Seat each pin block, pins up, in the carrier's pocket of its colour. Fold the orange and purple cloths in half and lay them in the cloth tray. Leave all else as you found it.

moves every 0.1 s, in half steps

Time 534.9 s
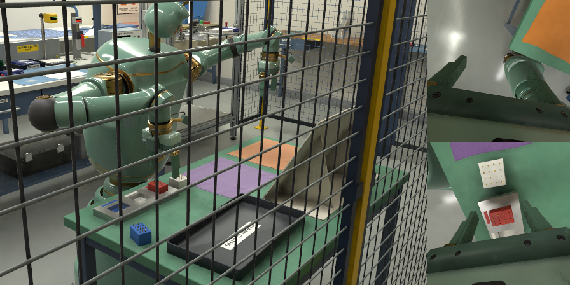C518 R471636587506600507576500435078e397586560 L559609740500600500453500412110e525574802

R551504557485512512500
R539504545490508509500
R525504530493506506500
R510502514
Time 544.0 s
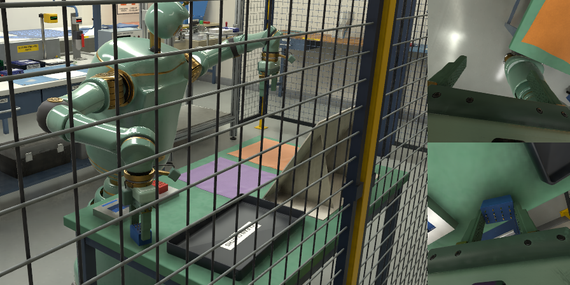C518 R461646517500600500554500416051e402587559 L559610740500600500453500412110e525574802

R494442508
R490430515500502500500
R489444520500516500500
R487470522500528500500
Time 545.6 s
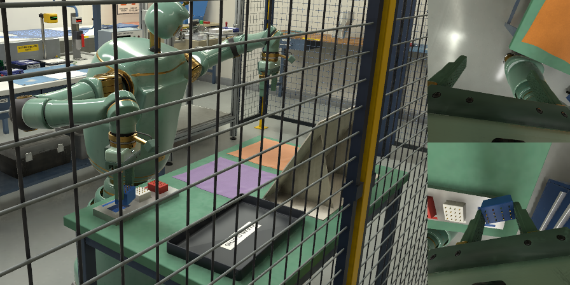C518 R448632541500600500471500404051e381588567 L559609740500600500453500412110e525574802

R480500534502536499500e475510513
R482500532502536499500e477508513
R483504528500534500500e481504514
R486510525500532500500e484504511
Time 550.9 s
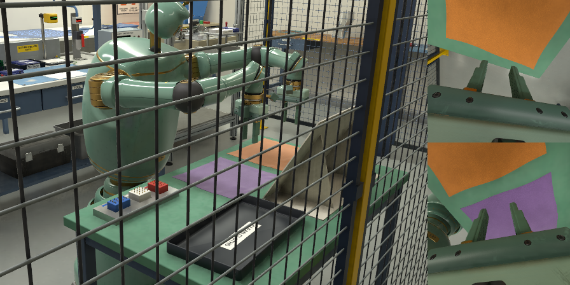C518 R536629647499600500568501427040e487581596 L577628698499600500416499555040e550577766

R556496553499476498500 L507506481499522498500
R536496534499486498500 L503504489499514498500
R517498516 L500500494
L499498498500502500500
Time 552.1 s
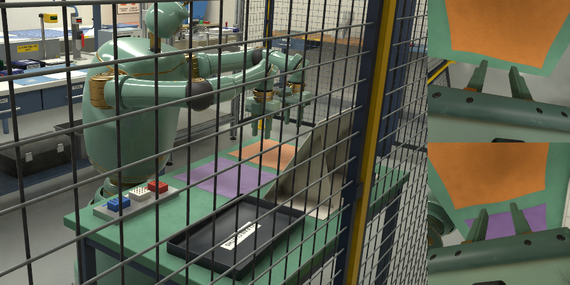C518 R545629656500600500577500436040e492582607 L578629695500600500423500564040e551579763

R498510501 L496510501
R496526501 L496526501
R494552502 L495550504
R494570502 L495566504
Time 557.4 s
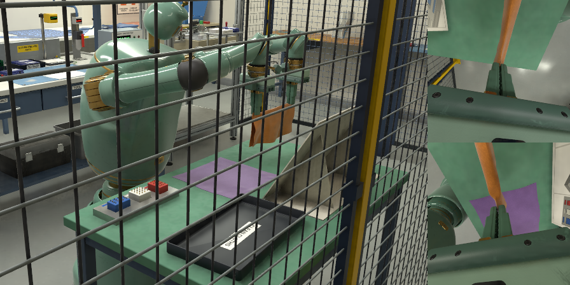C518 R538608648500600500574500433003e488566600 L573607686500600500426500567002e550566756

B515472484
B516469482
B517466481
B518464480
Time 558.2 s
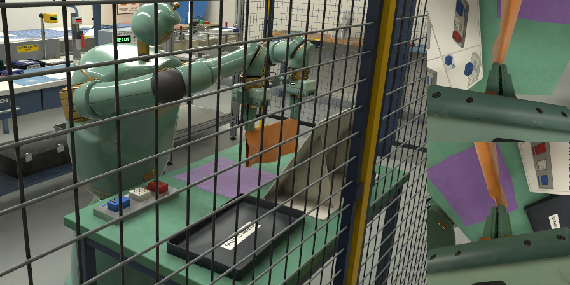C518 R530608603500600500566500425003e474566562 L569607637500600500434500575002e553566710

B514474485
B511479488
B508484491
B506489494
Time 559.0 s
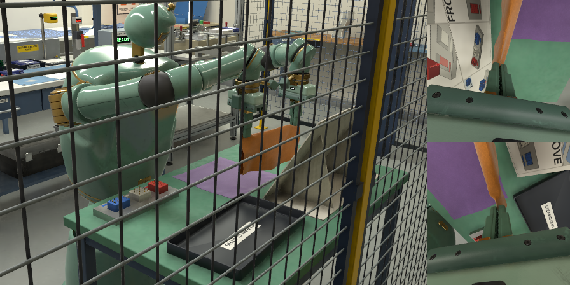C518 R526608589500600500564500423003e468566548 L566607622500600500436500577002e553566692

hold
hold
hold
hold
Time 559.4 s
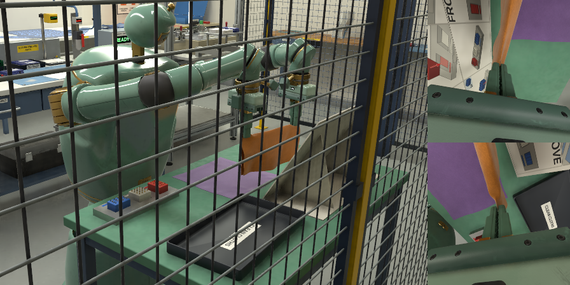C518 R526608589500600500564500423003e468566548 L566607622500600500436500577002e553566692

hold
R490498488 L490498488
R481498470499498498500 L480498472498500499500
R468500444497498497500 L465498449497498497500
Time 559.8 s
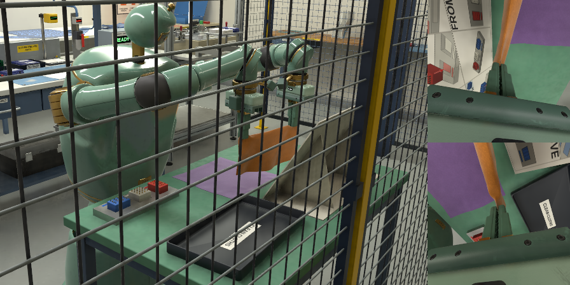C518 R524608585501600499564499423003e466566545 L564607618501600499436501577002e553566690

R457500427497498497500 L454498430497496497500
R450500416497498497500 L449498421496498495500
R447500413497496497500 L446498417496498495500
R448500415496496499500e436512441 L446498417495496495500
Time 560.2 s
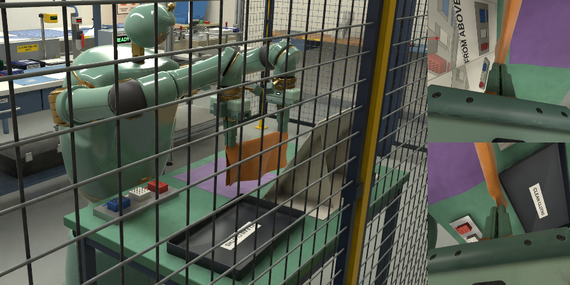C518 R514608567505600497566495425003e454568530 L553607601504600497435505575002e553563677

R448500415496496499500e435518445 L446498417495496495500
R449500414495498497500 L446498417495498495500
R449500412495498497500 L446498415495498497500
R449498414495496497500 L446496417495496495500
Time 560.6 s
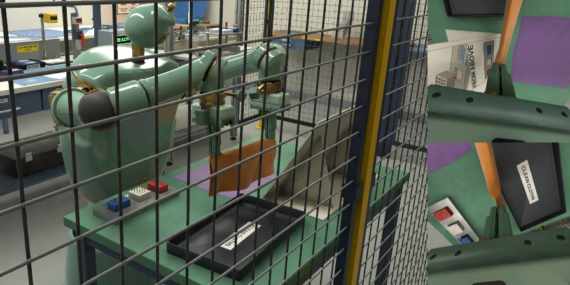C518 R503608548508600494567491427003e439571519 L541607583507600494433509574002e549561660

R449498414495496497500 L446498417495496495500
R453500411495498497500 L450498416496496495500
R460502407495498497500 L456500415495496495500
R476504407495496495500e456534483 L472502412494496493500
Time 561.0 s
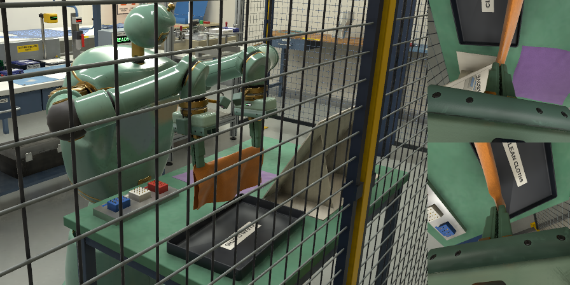C518 R494609528511599492569486429003e424576512 L531607564510599492431513571002e540560643

R497506405492494492500 L491504413491494490500
R523508411486490487500 L512506422486490485500
R546508417481486483500 L528508436482484480500
R567508426480484479500 L546510448479482477500
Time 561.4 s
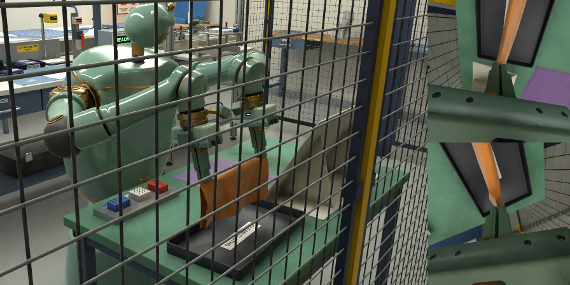C518 R501610509522596484572473437003e422585511 L534609549522596484427527563002e532563630

R583508432479482477500 L559512451479484477500
R591508438479484477500 L568512454480484479500
R588508443480486479500 L568512461482484480500
R567504459483488484500 L552508471485488483500
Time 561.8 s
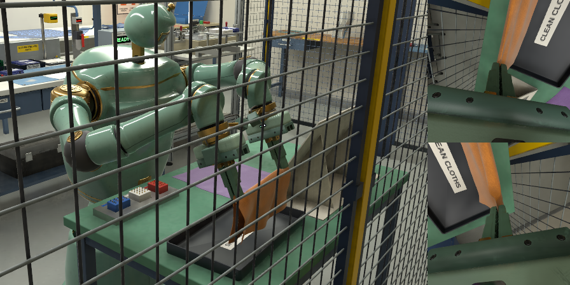C518 R519613496538589476574455450003e432594514 L547612539538589475426545550002e529567626

R545500475489492489500 L535506482490492488500e493508491
R524498489 L519502493e495500497
L508498498
R502496501497500497500 L502498501499500498500
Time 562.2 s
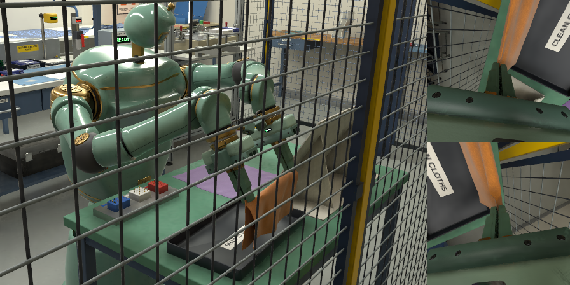C518 R523613494542587474573451453003e435596516 L551612537541587473427549547002e528568625

hold
hold
hold
hold
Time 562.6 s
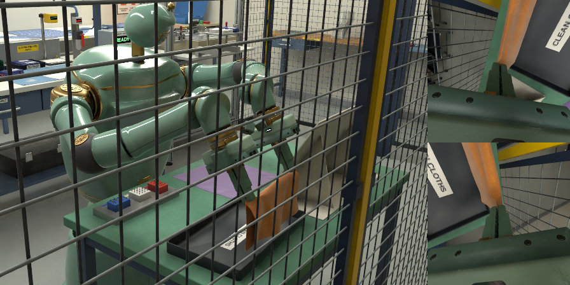C518 R523613494543586473573450454003e435596516 L551612537542587473427550547002e528568625

hold
hold
hold
hold
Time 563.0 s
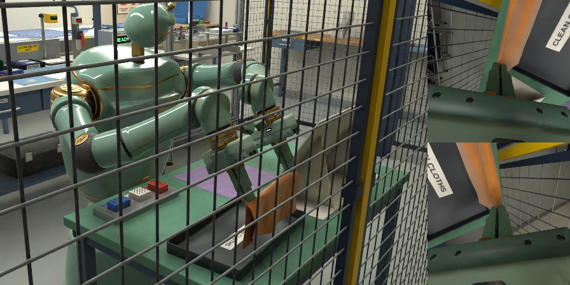C518 R523613494543586473573450454003e435596516 L551612537542587473427550547002e528568625

hold
hold
hold
hold
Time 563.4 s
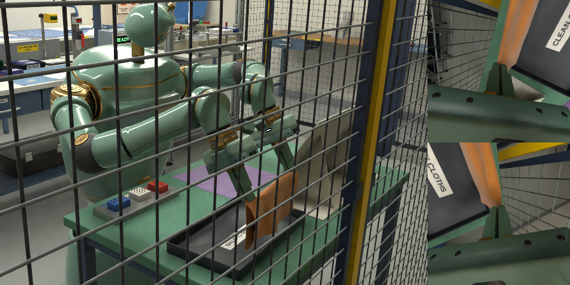C518 R523613494543586473573450454003e435596516 L551612537542587473427550547002e528568625

hold
hold
hold
hold
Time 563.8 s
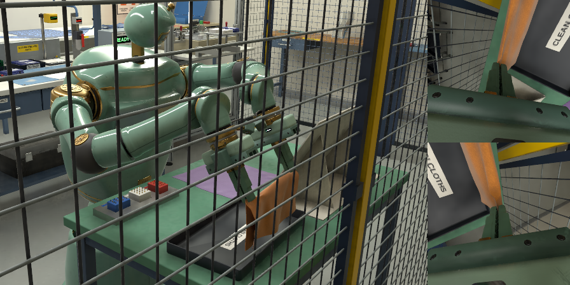C518 R523613494543586473573450454003e435596516 L551612537542587473427550547002e528568625

hold
hold
hold
hold
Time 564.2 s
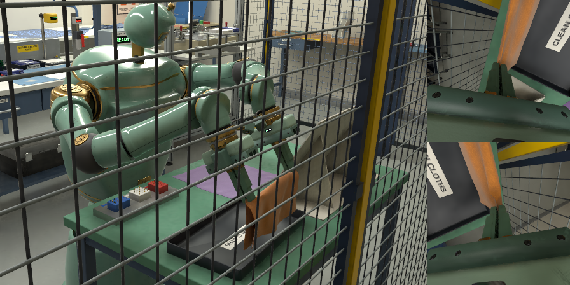C518 R523613494543586473573450454003e435596516 L551612537542587473427550547002e528568625

hold
hold
hold
hold
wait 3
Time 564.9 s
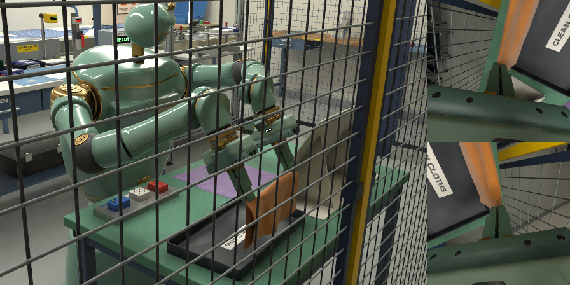C518 R523613494543586473573450454003e435596516 L551612537542587473427550547002e528568625

R498512501 L501512502
R496528501 L501526502
R495544504500502500500 L499544502
R489552505501502502500 L491554507
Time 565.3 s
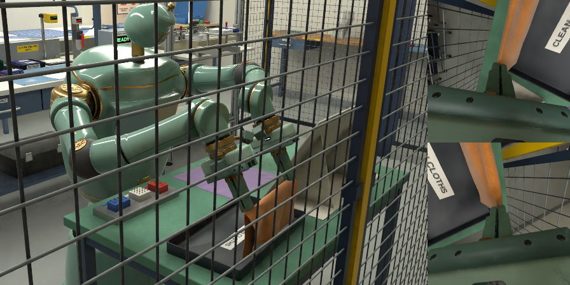C518 R522620494542587473573450453003e433599515 L551619537542587473427550547002e529571625

R474554518504500505500 L474554518503500503500
R456552529505500509500 L456550529505502509500
R447548533505500511500 L447546535505500511500
R446548536507500511500 L444548536507500511500e512498513
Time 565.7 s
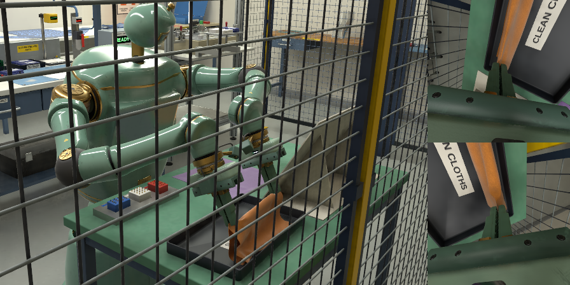C518 R514631500537590476576456451003e426605514 L542631543536590476424544549002e533574628

R444550536507500511500 L444548536507500511500e510504508
R442550537508500512500 L444546536507500511500e510508508
R444546538510500512500 L444546538508500512500e508510506
R447544535509500510500 L447546535510500512500
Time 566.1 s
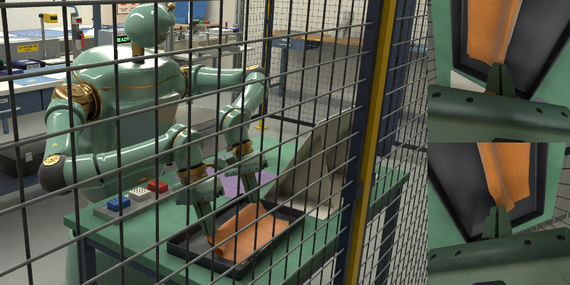C518 R502642508530594481578465449003e417608513 L530641551529594480421535551002e536575630

R458536528507500509500 L458536528507500509500
R472524518504500507513 L472524518504500505514
R486510510 L486510510
hold
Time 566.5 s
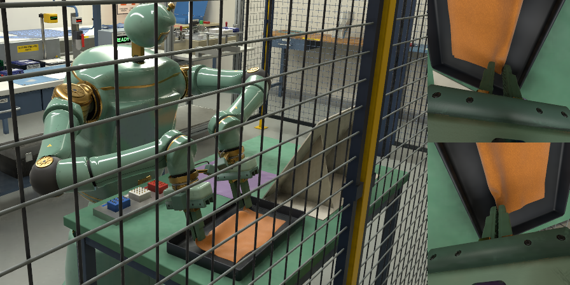C518 R497646511526595483580469448003e412610512 L525646554526595483420531552016e536577630

hold
hold
hold
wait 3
R495484504 L495484504
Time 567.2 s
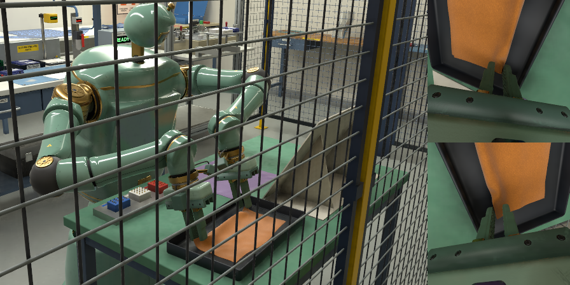C518 R497646511526595483580469448016e412610512 L525646554526595483420531552016e536577630

R489466507 L491468507
R484444519 L486444516
R482432534501500502500 L483432530501500502500
R490446561504502505500 L493446556504502505500
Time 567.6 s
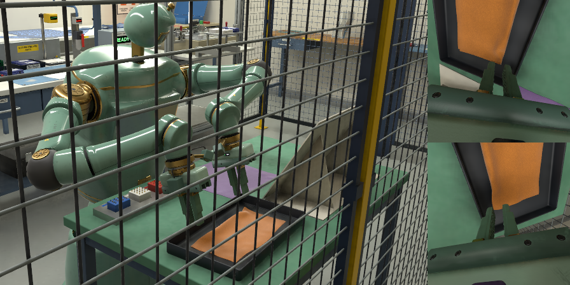C518 R494636515526595483580469448016e411603511 L522635557526595483420531552016e537570633

R502472589507504509500 L504470584506502507500
R510488605507504511500 L513488600507504509500
R509492609507504511504 L515494606509504510503
R507494610507504511500e568476512 L513496606509504510500
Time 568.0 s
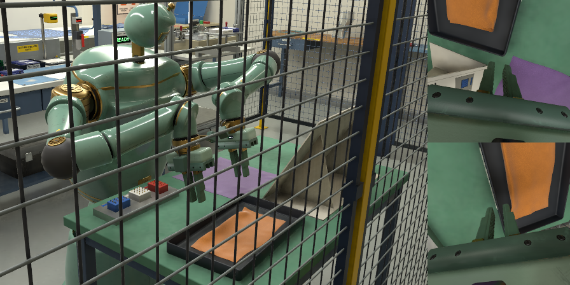C518 R495632535520597487580476445020e422597511 L524631577520597486420524555019e546565649

R510496611509504510505 L513496606509504510506
R512496613509504510500 L515496608509504510500
R509494609507504509506 L517496607509504510506
R507494610507504509500 L515496608509504510500
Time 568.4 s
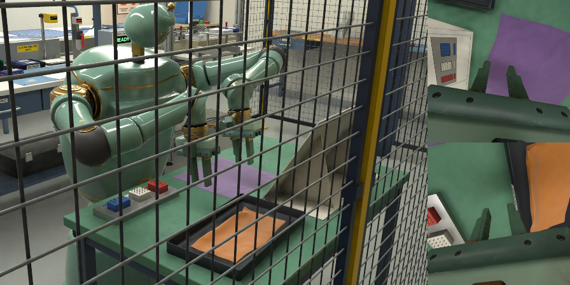C518 R497631558512599491580485441031e437590516 L528631599513599491421516559031e552565670

R509494609508504508506 L513496608509504510506
R512494611509504510500e578478549 L516496610509504510500
R510494611509504510504e575482554 L515498608509504510503
R508494606507504509500e570482558 L514496604509504510500
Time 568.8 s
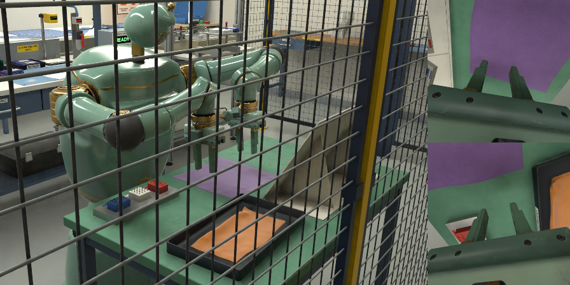C518 R499630582505600496578494438041e454585527 L531630622505600495422507562040e553567693

R508494597506504507500e562484558 L512496596508504508500
R506494575505502505500 L508498575508504506500
R503496549505502503500 L505498548505502505500
R502500522 L502498522
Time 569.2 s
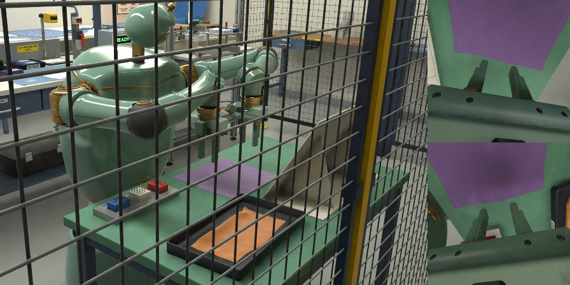C518 R500629599501600499577499436041e464581537 L533629638500600499423501564040e550571709

R500500506502500501500 L500500508
hold
R500498500
R500500500 L500500500
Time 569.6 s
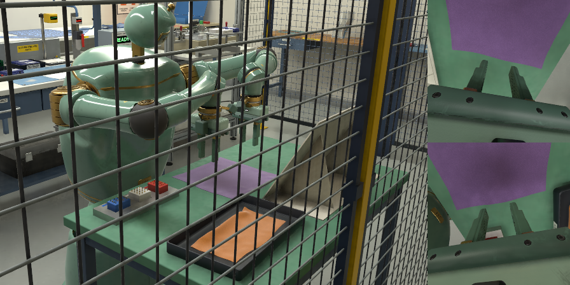C518 R501629599500600500577500436041e464582537 L533629639500600500423500564040e550571710

R498512501 L498510501
R496526499 L496526501
R492550500 L495550504
R492570500499498498500e496562495 L495566504500498500500
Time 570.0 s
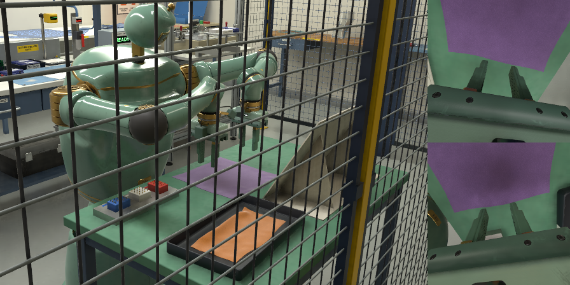C518 R500633599500600500577500436041e464586537 L533633639500600500423500564040e551574710

R491572498e495566497 L495566504
R491560498e493552498 L494556502
R494542500500500500500e494536500 L494540502
R496528501 L496526501
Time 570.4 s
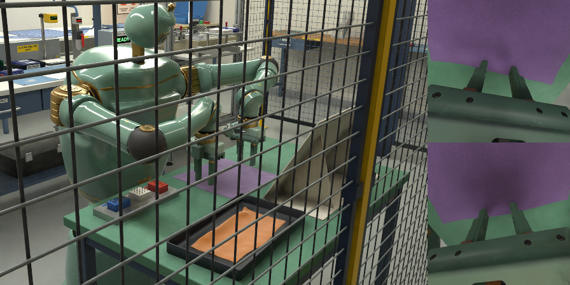C518 R498648599500600500578500437041e463598536 L532648639500600500422500563040e552580709

R498520501 L498520501
R500516500500500500497 L500516500500500500497
R500510500 L501510502
R501508498499502498490 L501504502500502500490
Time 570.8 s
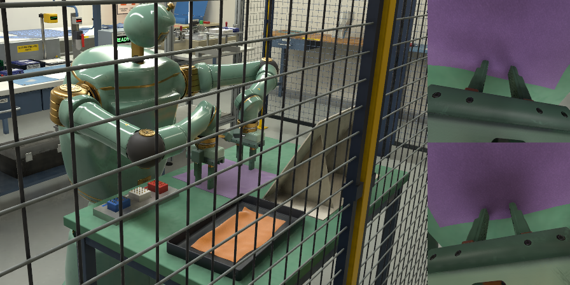C518 R498651599500600500578500437038e463600537 L532651640500600500422500563037e552582708

R501508498500502500490 L502504499500502500490
R501508498500502500490 L502504499500502500490
R501508498498502499490 L502504499499502498490
R499508498498502499490 L500504500500500500491
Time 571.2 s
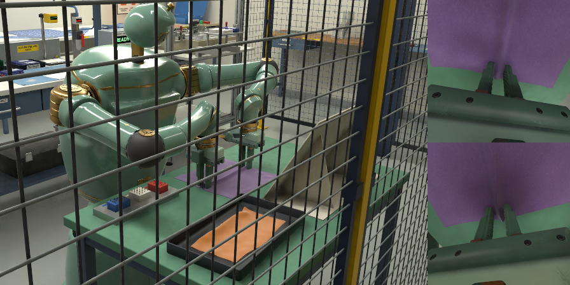C518 R498651599500600501577500436020e463600536 L532651640500600500423500564018e552582708

R501508498500502500490 L500504500500500500491
R501508498500502500495 L501504502500502500495
R501508498500500500495 L501504502500502500495
hold
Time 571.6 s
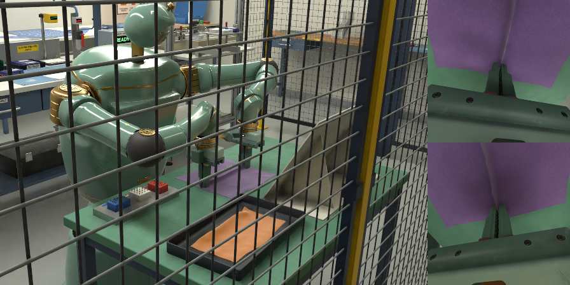C518 R498651599500600500577500436003e463600536 L532651639500600499424501565002e552582708

hold
R500490500 L500488500
R498468501 L502470499
R498436501 L502438499
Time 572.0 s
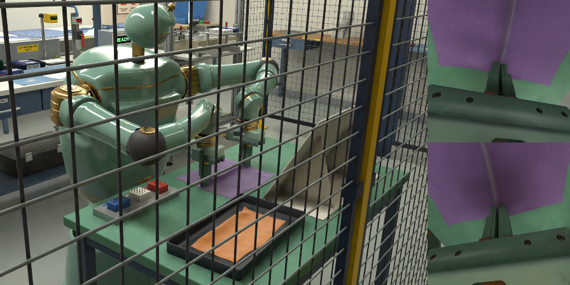C518 R498648599500600500577500436003e463597536 L532648639500600500424500565002e552581709

R498410501e504430501 L498410501
R498398501e503420503 L498398501
R498396501500502500500e499416504 L500398500e487442504
R499398496e493416506 L500398494
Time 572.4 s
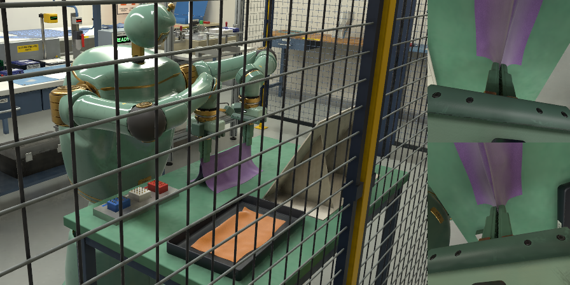C518 R498628599500600500576500435003e463581536 L532628639500600499424501565002e550570711

R496400487e484422500 L498400486
R491416461498498499500e466438482 L491414461499500498500
R486436433497498497500e449456464 L486434435499498496500
R481464410495498495500e441488450 L480460412496498495500
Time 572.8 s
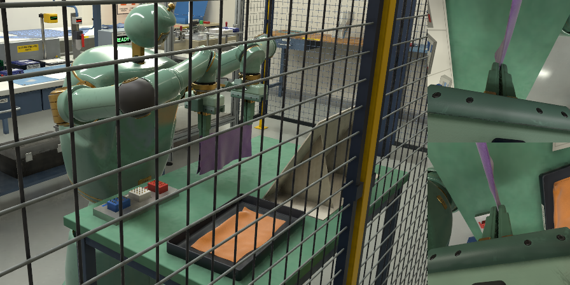C518 R497611594501600499577498436003e456567532 L531611634501600499424502564002e548558703

R479486402494498493500 L477484403495498495500
R481500400495498495500 L479498400494498493500
R480502398495498495500 L479500400494498493500
R478502398495498495500 L479502400494498493500
